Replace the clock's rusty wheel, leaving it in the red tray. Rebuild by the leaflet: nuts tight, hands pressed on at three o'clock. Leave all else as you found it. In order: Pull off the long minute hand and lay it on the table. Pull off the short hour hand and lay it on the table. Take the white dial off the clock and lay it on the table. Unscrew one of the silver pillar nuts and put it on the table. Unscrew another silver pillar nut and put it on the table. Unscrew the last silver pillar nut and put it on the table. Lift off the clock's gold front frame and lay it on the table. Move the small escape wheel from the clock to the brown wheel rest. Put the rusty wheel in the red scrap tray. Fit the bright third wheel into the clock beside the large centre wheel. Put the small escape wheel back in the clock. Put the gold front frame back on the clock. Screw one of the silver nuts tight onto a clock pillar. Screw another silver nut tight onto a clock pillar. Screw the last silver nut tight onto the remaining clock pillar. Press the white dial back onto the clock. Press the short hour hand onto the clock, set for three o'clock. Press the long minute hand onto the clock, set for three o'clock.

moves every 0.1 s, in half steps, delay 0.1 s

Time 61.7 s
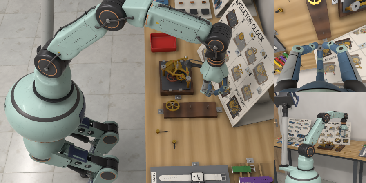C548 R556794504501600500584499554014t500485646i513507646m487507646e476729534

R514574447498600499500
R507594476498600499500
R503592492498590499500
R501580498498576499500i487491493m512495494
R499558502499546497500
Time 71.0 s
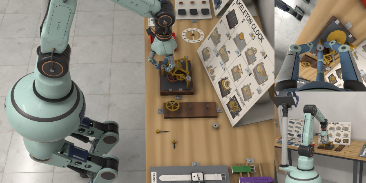C548 R515806556501600500600499490025t500479647i518510646m482511647e438702556

R498500499500618500500
R500500500500616500500
R500500500500616500500
R500500500500618500500
R500500500500618500500
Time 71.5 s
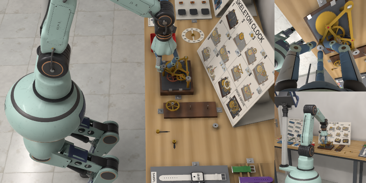C548 R514806556501600500534499406025t500479647i518510646m482511647e438702556

R500500500500616500500
R500500500500618500500
R500500500500616500500
R500500500498618499500t500506500i496498500m504497500
R500500500498618499500
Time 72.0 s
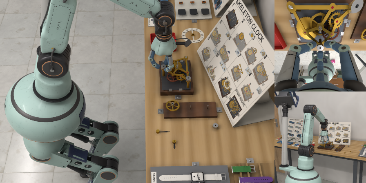C548 R515806556501600500431500428024t500480647i517510646m483510647e438702556

R500500500500610500500t500506500m504497500
R500500500500568500500t500501499i496498500m505497499
Rt500500499i500500501m505497500
Rt500505498i496498498m505497497
R500500500500500500500t500510497i491496495m509494495
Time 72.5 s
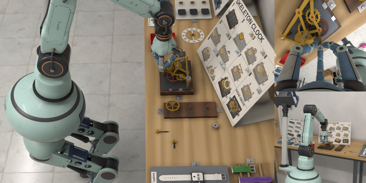C548 R514806556501600499404501473016t500483647i515508647m487508648e438702556

Rt500510496i490495494m509494494
R500500500500492500500
R500500500500450500500
R500500500500406500500
R500500500500386500500m510493494
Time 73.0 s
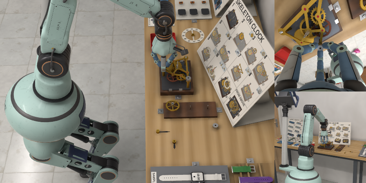C548 R515806556501600499427500432014t500485647i513508646m486508647e438702556

R498500499500384500500t500509496i490494495m512493493
R498500499500382500500t500510495i489493494m514492492
R498498499500384500500t500511495
R498498499500384500500
R500500500499382502500i488493493
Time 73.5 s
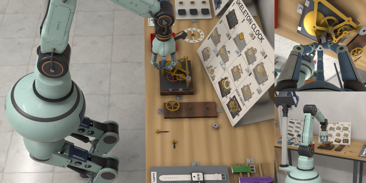C548 R515806556501600500519499402014t500485647i513507646m487507646e438702556

R500500500499384502500
R498498499500384500500
R498498499502384501500
R500500500500382500500
R501500498500382500500
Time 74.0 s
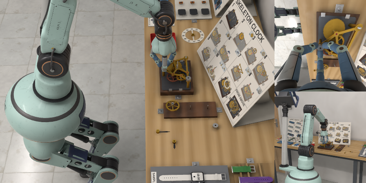C548 R514806556501600500597499474014t500486647i513507646m487508646e438702556

R501498498500382500500
R501500498500384500500
R500500500500382500500
R500498500500384500500
R501498498500382500500
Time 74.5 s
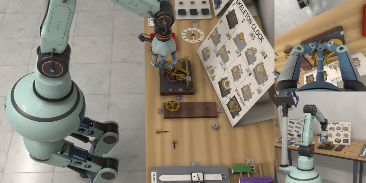C548 R514806556501600500566500575014t500486647i513507646m487508646e438702556

R500500500500382500500
R500500500500382500500
R500498500500384500500
R500498500500384500500t500508496i491495495m510493494
R500500500500382500500t500503499i497498499m504498499
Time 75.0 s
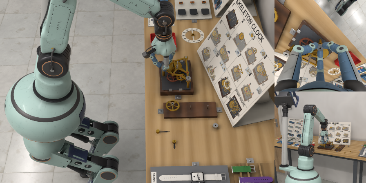C548 R514806556501600500460501592014t500485647i513507646m487508646e438702556

R500500500500390500500t500499500i501500500m499501500
R500498500500432500500t500497500i503501500m498502500
R500500500500484500500t500496500i504502500m496502500
R500500500500546500500
R500500500500594500500t500497500i501501500m498501500
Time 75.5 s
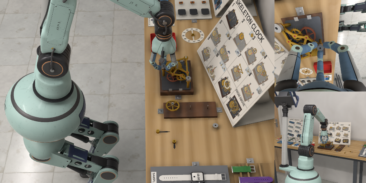C548 R514806556501600500437501578023t500481647i517510646m482510647e438702556

R500500500500614500500i501501501
R500500500500618500500
R500500500500618500500
R500500500500618500500
R500500500500618500500
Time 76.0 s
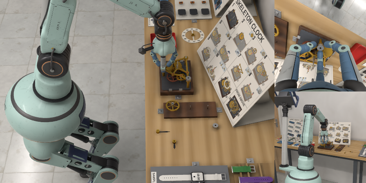C548 R514806556501600500533500595025t500479647i518510647m482510647e438702556

R500500500500616500500
R500500500500618500500
R500500500500616500500
R502500501500618500500
R502500501500618500500
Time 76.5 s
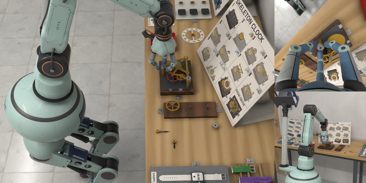C548 R515806556501600499599499513025t500479647i518510647m482510647e438702556

R500500500500618500500
R500500500500616500500
R500500500500616500500
R500500500500616500500
R500500500501618498500
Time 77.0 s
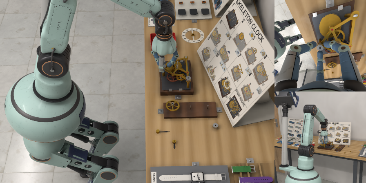C548 R515806556500600499555499416025t500479647i518510647m482510647e439702556

R500500500499618497500
R498500499500616500500
R499500502500618500500
R500500500500616500500
R500500500500616500500t500506500i495497500m505497500
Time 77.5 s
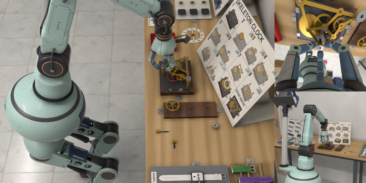C548 R515806556501600500448500415025t500479647i518510647m482510647e438702556

R500500500500616500500
R500500500500610500500t500506500i495497500m505497500
R500500500500568500500t500501500i495497500m501500500
Rt500504498i496498498m504497498
Rt500508496i491495495m509494495
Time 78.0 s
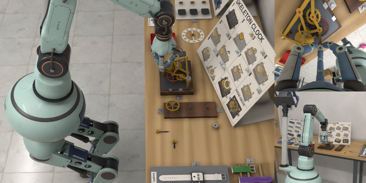C548 R515806556501600500404501473016t500484647i514508648m486509647e438702556

R500502500500500500500t500509495i489494493m511493493
R500500500t500509496m510493494
R500500500500492500500
R500500500500450500500
R500498500500406500500
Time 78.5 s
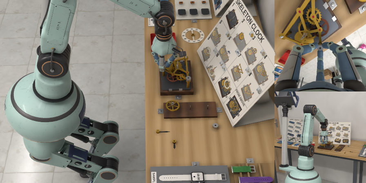C548 R514806556501600500409501458014t500485647i513508647m486507646e438702556

R500498500500388500500
R500500500500382500500t500510496i489492494m512494494
R500500500500384500500t500511495i488491493m514493493
R500498500500382500500i487491492m514493492
R500498500500380500500
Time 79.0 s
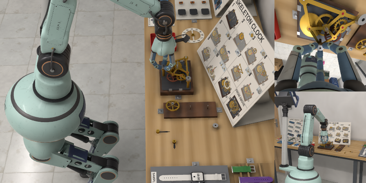C548 R515806556501600499496500400014t500485647i512508647m487507646e438702556

R500500500500382500500i488490492
R500500500500382500500
R500498500500384500500
R500498500500382500500
R500500500500382500500
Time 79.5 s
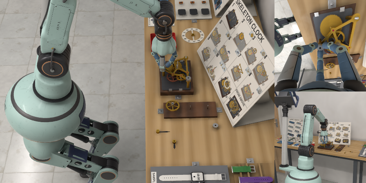C548 R515806556501600499589499454014t500485647i512508646m487507646e438702556

R500500500500382500500
R500498500499382502500
R500498500499382502500
R500500500500384500500
R498500499500384500500
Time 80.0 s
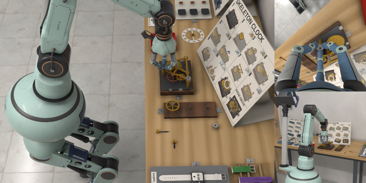C548 R515806556501600499580499559014t500485647i512508646m487507646e438702556

R498498499500382500500
R500498500500382500500
R500500500500384500500
R500500500500382500500
R500498500500384500500t500509496i491492495m510494495
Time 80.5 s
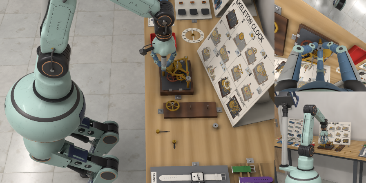C548 R515806556501600500481500598014t500485647i513508646m487508646e438702556

R500498500500384500500t500503499i497497499m504498499
R500500500500392500500t500499500i501501500m499501500
R500500500500434500500t500497500i503501500m497502500
R500500500500482500500t500495499i504502499m496502499
R500500500500546500500t500496500
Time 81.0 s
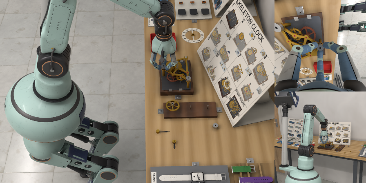C548 R515806556501600500421501561020t500482647i515509647m484509646e438702556

R500500500500594500500t500497500m498501500
R500500500500614500500i502501500
R500500500500618500500
R500500500500618500500
R500500500500618500500
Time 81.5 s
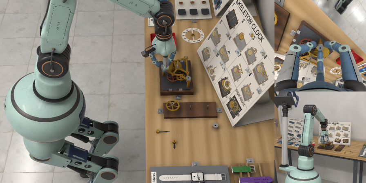C548 R515806556501600500510500600026t500479647i518511646m482510646e438702556

R500500500500618500500
R500500500500618500500
R500500500500616500500
R500500500500616500500
R500500500500616500500
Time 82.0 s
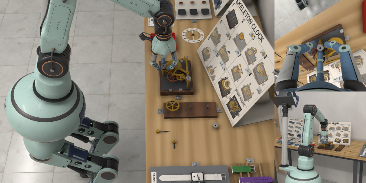C548 R515806556501600499594499535026t500479647i518511646m482510646e438702556

R500500500500618500500
R500500500500618500500
R500500500500618500500
R500500500501616498500
R500500500501618498500
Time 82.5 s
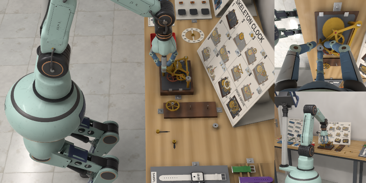C548 R515806556501600499571499430026t500479647i518511646m482510646e438702556

R500500500500616500500
R500500500500616500500
R500500500500618500500
R500500500500618500500
R500500500500618500500
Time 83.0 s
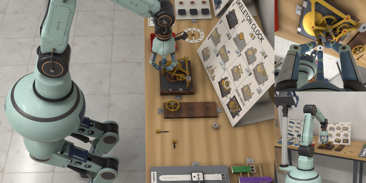C548 R515806556501600500458500409026t500479647i518511646m482510646e438702556

R500500500500616500500t500505500i496498500m504498500
R500500500498616499500
R500500500498608499500t500505500i496497500m504498500
R500500500500566500500t500505500i496497500m504498500
R500500500500522500500t500500499i496497500m504498500
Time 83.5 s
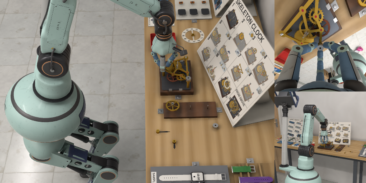C548 R515806556501600499404501471017t500484647i515508647m486508647e438702556

Rt500503498i497499498m503498498
Rt500507496i492496495m508495495
R500500500500492500500t500511495i487494492m512492492
R500500500500450500500t500511495i486493492m513492492
R500498500500406500500i487493493
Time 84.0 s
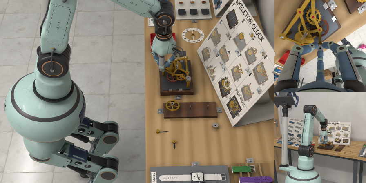C548 R515806556501600499410501457014t500485646i513508646m487507646e438702556

R500498500500388500500
R500498500500382500500
R498498499500382500500i488494494
R498498499500384500500
R500500500500384500500
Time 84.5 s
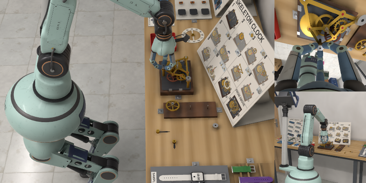C548 R515806556501600499497499400014t500485646i513507646m487507646e438702556

R500500500499382502500
R498498499499380502500
R498498499502382501500
R498500499502382501500
R500500500500384500500
